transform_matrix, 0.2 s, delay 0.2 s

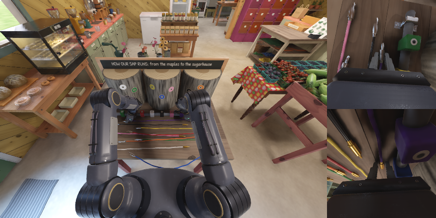R 568 -239 15, -4 -50 -86, 100 -7 0, 23. L 560 306 15, -4 50 -87, 100 7 0, 17. Base. Head 0 50. Camera 51 0 774, 64 0 -77, 0 -100 0
right matrix: 0.061 0.998 -0.036 0.568 0.862 -0.070 -0.503 -0.239 -0.504 0.000 -0.864 0.015; gripper: 0.023
left matrix: -0.060 0.998 -0.035 0.560 0.863 0.070 0.500 0.306 0.501 0.000 -0.866 0.015; gripper: 0.017
base: 0.000 0.000 0.000
head: 0.000 0.872

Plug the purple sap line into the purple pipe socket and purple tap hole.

right matrix: 0.060 0.998 -0.036 0.567 0.863 -0.070 -0.501 -0.239 -0.502 -0.001 -0.865 0.018; gripper: 0.000
left matrix: -0.058 0.998 -0.033 0.560 0.864 0.066 0.500 0.306 0.501 0.000 -0.866 0.018; gripper: 0.000
